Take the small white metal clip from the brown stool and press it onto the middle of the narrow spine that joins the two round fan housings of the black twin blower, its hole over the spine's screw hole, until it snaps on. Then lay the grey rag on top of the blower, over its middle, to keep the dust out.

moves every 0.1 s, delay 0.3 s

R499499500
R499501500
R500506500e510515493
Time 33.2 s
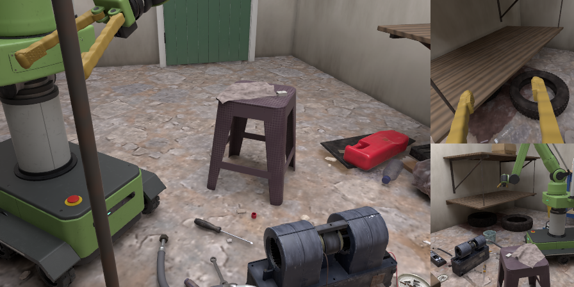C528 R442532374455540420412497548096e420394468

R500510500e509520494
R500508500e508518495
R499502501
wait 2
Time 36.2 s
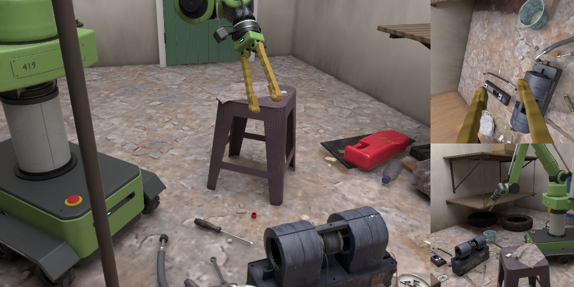C528 R531570440523573436439562549050e449410494

R526510551511500490500
R524510551511500491500
R521509552511500492500
R520510553512500492500
R518509554512500493500
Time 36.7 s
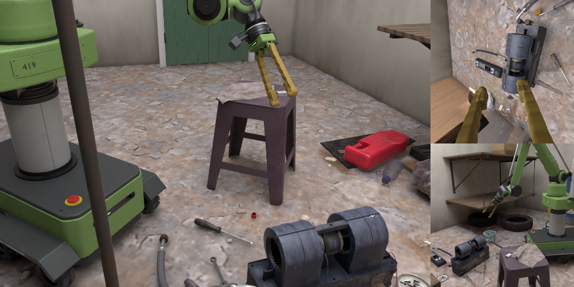C528 R546576466536578449451562561050e454414504

R517509554512501493500
R515507555513501494500
R514507556513501494500
R512507555512501495500
R510508555513501495500
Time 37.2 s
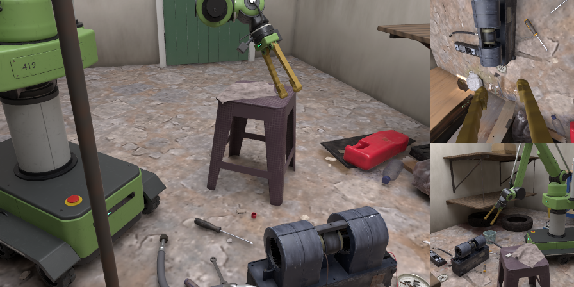C528 R556582495546582465460554574050e457417514

R508506556513501496500
R506506557513501496500
R504506557513501497500
R503505557513502497500
R501504556513502498500
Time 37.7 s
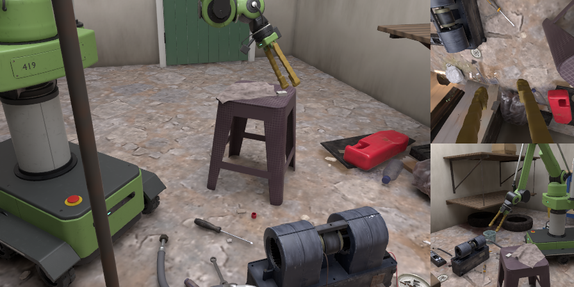C528 R562586525552583482467540586050e459421525

R499505558514501498500
R498505558514501499500
R497504556513502500500
R495503551512502500500
R494502544511501500500
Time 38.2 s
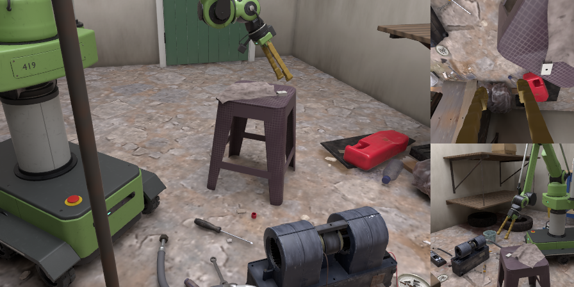C528 R563589556556583499472520594050e459424537

R495502534509501500500
R496501525506500500500
R498500513503500500500
hold
hold
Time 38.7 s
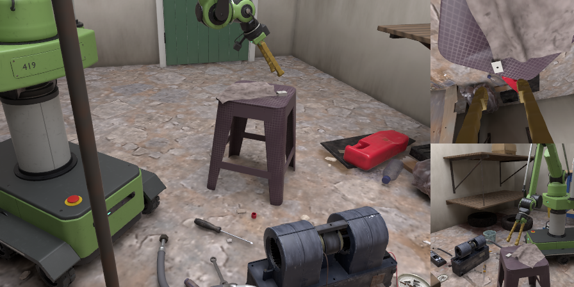C528 R561591580556582513475502597050e459428546

hold
hold
hold
R499498501
hold
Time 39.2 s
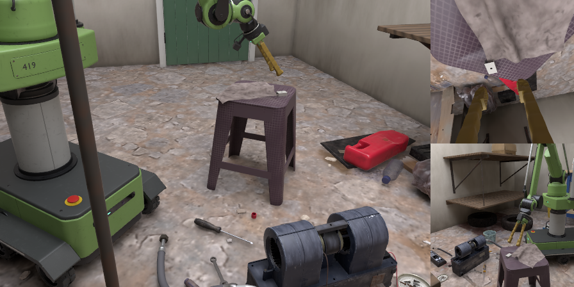C528 R561592582556582514475500597050e459428547

hold
hold
R503508497500499500500
R506519494
R509527492500499500500
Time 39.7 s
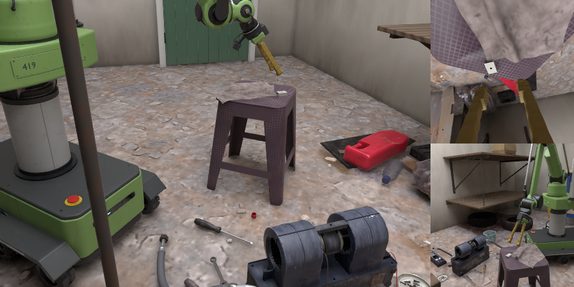C528 R561591582556582514475500597050e458428547

R509529492500499500500
R509528493
R507523497
R505518500
R504514501
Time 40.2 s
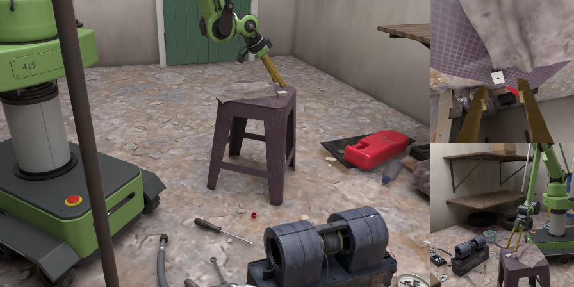C528 R565604578555582515473500596050e465437547

R502507500
hold
hold
hold
R500499501500500500460
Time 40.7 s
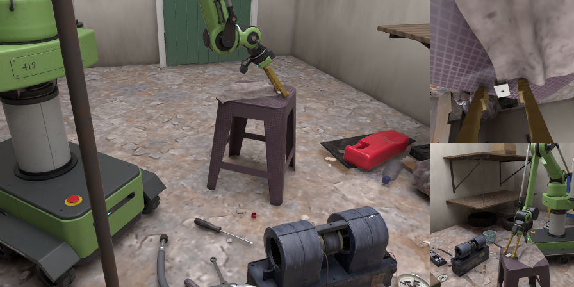C528 R567611578555582515473500596050e470446547

R500499501500500500460
R500499500500500500460
R499499500500500500460
R499499500500500500460
hold
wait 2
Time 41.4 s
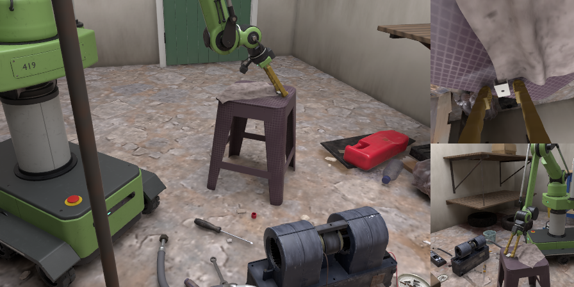C528 R567611578555582515473500596033e470446547

hold
hold
hold
hold
R500491501
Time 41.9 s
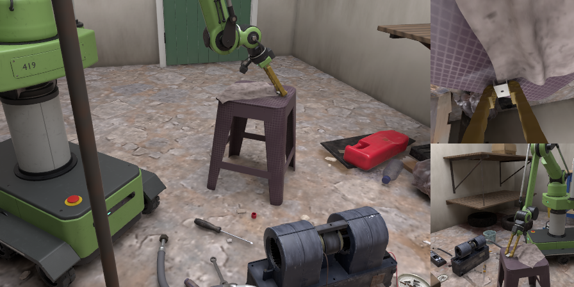C528 R567611578555582515473500596021e470446547

R500484501
R499482500
R499486500
R500491500
hold
R500499500
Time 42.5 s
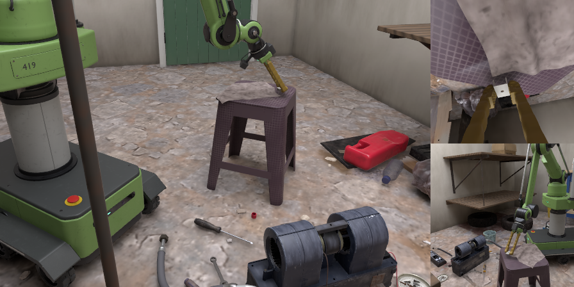C528 R567606578555582515473500596021e468441547

hold
R499497499
R500489495
R502481488
R506482473
R510488458
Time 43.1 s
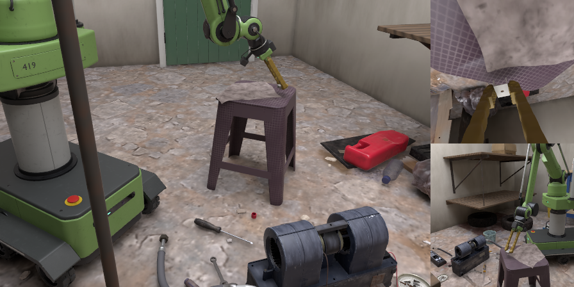C528 R567604577555582515473500596021e467439546

R512493449500499499500
R513496447
R513499446
R512499445
R511500445
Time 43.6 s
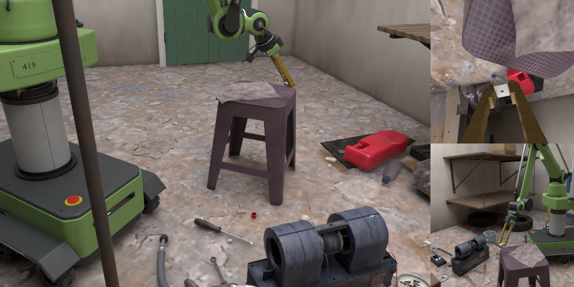C528 R571597561555582516473500596021e467433535

R510501446
R509503446499500500500
R508503446
R507505445
R506506446
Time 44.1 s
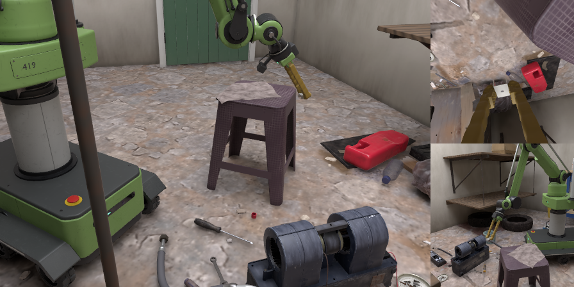C528 R578598531555582516472499596021e470434516

R505508445
R503509445
R501511446500500500500
R500512446
R499514447499499500500
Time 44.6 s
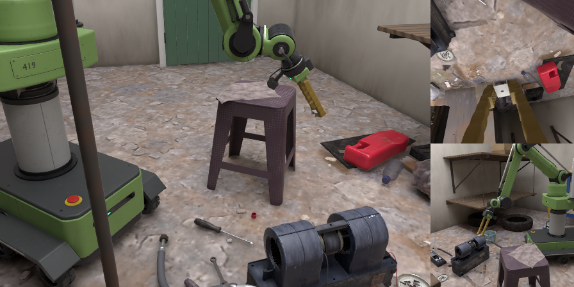C528 R582601501555582516472500596021e472438498

R497516447
R496517448
R495518448
R494519448
R494521450
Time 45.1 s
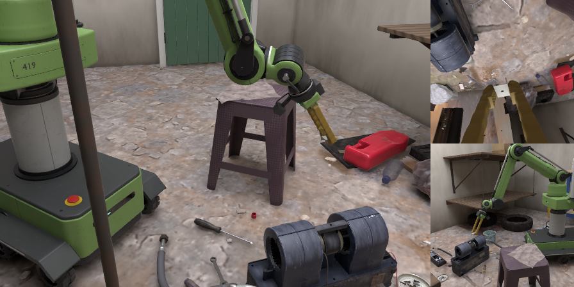C528 R582609472555582517471500596021e474446480

R494524452
R494528455
R494529462
R495528470
R495524479
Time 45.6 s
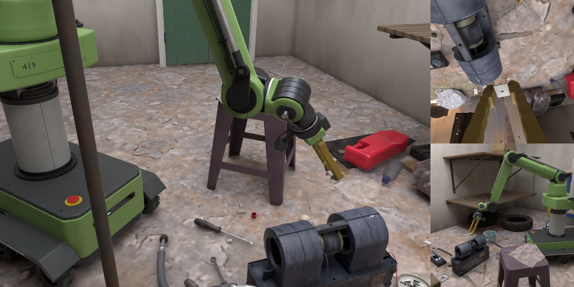C528 R579621444555582517471500596021e473458463

R496518487
R498509494
R499502498500499500500
hold
R500498500500500500500
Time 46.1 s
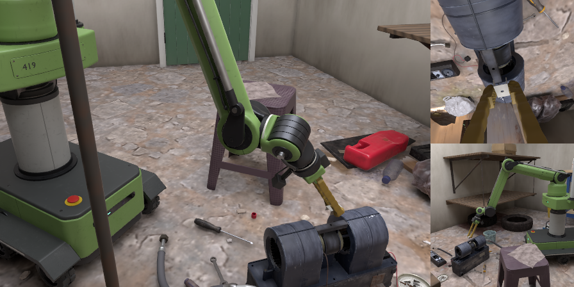C528 R576635430555582517471500596021e473472453

R500499500
R498504497
R497508495
R497509496
R498508498
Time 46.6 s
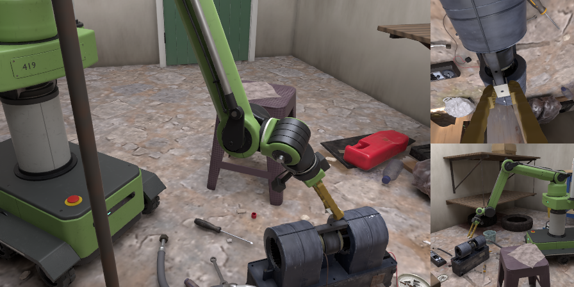C528 R576636429555582517470500595021e473473452

R499507499
R500505499
R500504500
R500503500
R500502500
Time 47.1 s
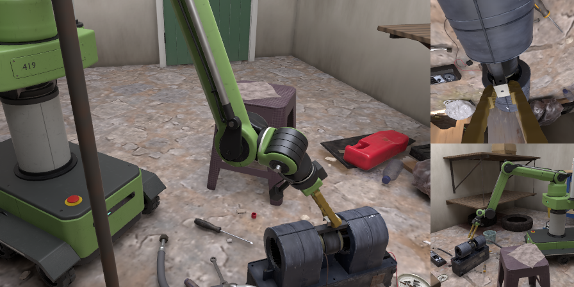C528 R575641427555582517470500595021e473478451

R500502500
hold
hold
hold
R499502500
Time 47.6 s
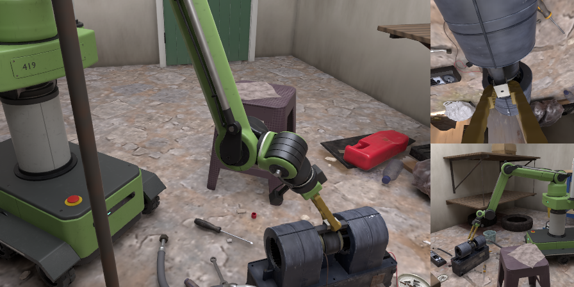C528 R575643427555582517470500595021e474480451

R499506500
R500507500
R500506500
R499504501
hold
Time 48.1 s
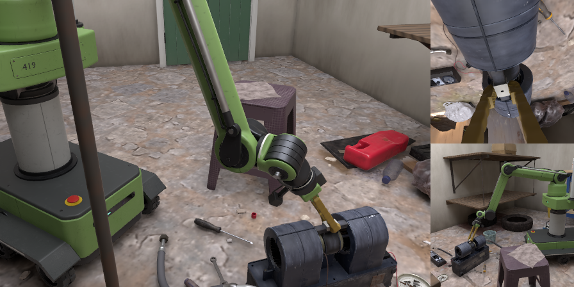C528 R575645427555582517470500595021e474481450

hold
R499504501500500501519
hold
hold
hold
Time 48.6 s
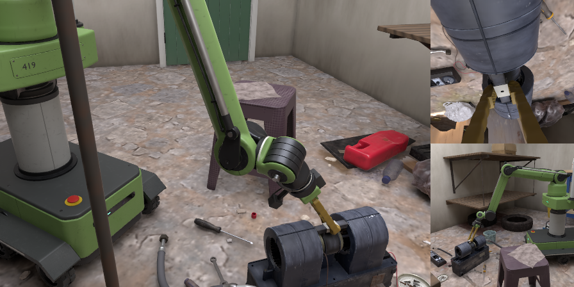C528 R575646427555581517470500595021e474483450

R500498500
hold
hold
hold
R500487500500500500520
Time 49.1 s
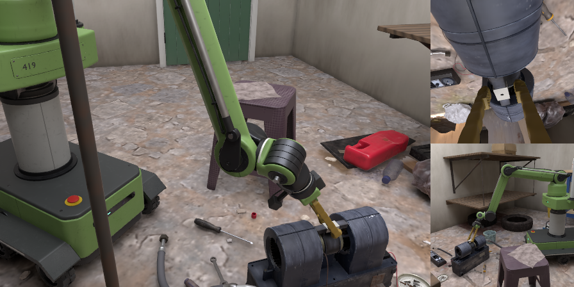C528 R575647427555582517470500595040e474483450

R500475501
R500463505
R501457511
R501456523
R502463534500501499500
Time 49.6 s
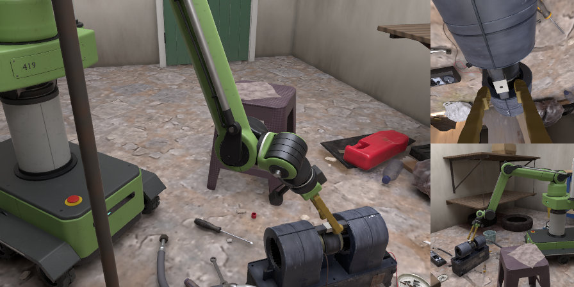C528 R575642427555582517470500595044e474479451

R502469542
R502474547500501499500
R502476549
R501476549501501499500
R501477549501501499500
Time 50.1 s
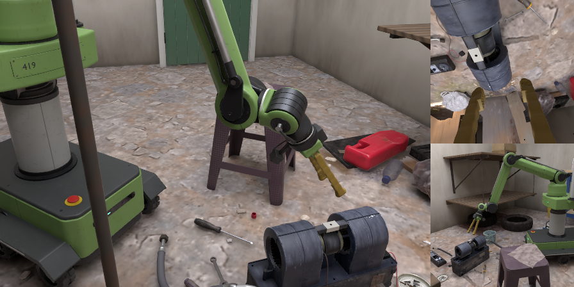C528 R576622441555582517471500596060e472458461

R501477550500501499500
R500479550501501499500
R498480551501501499500
R497481551501501499500
R496482551500501499500
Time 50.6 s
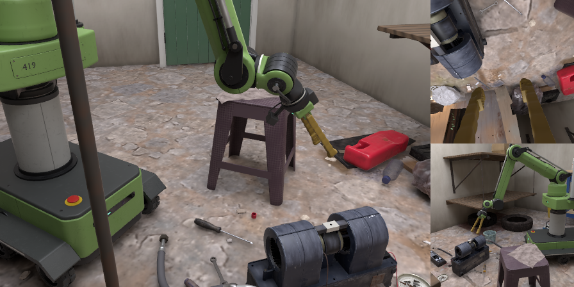C528 R577609468557581515473500596060e472445478

R495484551500501499500
R493485552501501499500
R492486551501501499500
R491487552
R489489552501501499500
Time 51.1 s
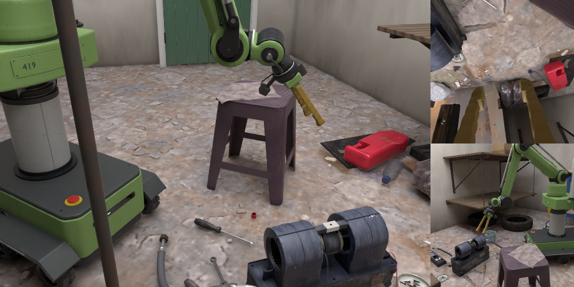C528 R575600496558580514476501597060e470435496

R488490551
R487492552500501499500
R486493553500501499500
R485495551501501499500
R483496552501501499500
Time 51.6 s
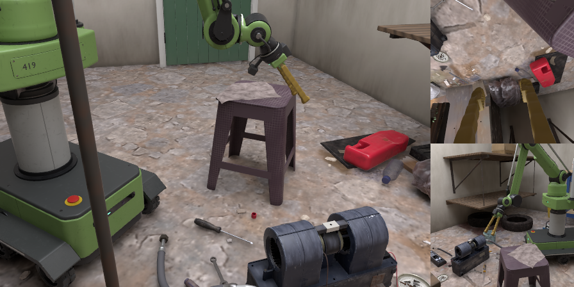C528 R570594523560579513478500598060e467429513

R482497551
R482498551500501499500
R481499551
R480500550501501499500
R480500550
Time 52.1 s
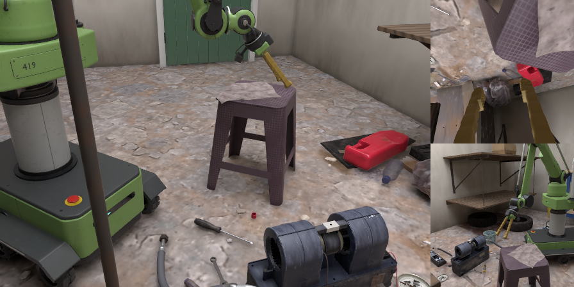C528 R561591551561578512480500598060e463427531

R481500548
R482500544500501500500
R485500538
R488500530
R491499521501500500500
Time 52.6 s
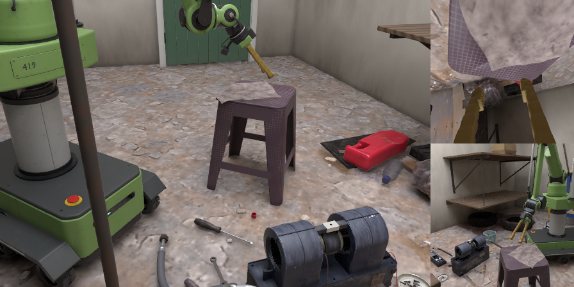C528 R551592578563577511482500598060e457427550

R495499512
hold
hold
hold
R505508501
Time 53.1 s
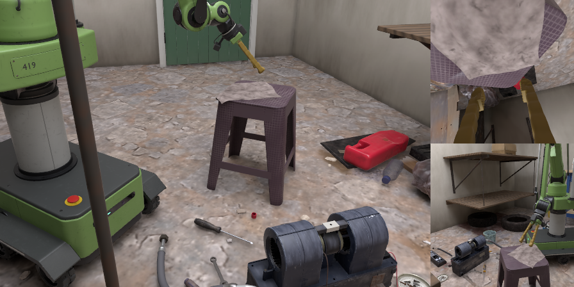C528 R545592592563577510484500599060e453428559

R512518501
R517526501
R518528501
R517528501
R513524501
